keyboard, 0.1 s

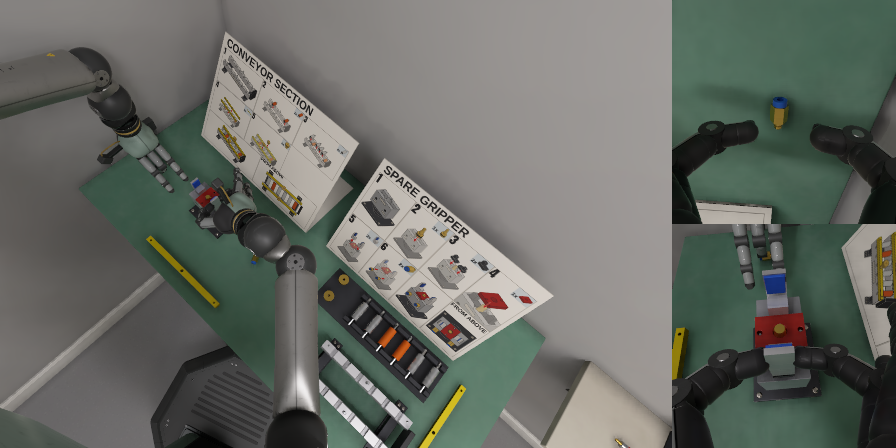R -200 764 353, -58 59 57, 70 -2 72, 14, tips 0 -19 128, 23 82 144, 0 13 130, -23 82 144. L -397 853 498, 0 100 -1, -76 0 64, 36, tips 0 28 129, 23 -102 129, 0 -26 131, -23 -102 130. Base. Camera 888, 10 92 37, 99 -11 0

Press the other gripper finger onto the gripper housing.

R> x14 L> x1
